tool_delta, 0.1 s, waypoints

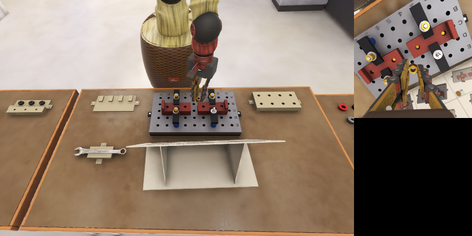R 66 555 508, -1 100 0, 89 1 -46, 16. Base. Camera 709, -3 81 59, 100 4 0

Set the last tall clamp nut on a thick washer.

R512547504499501479494 B500499500
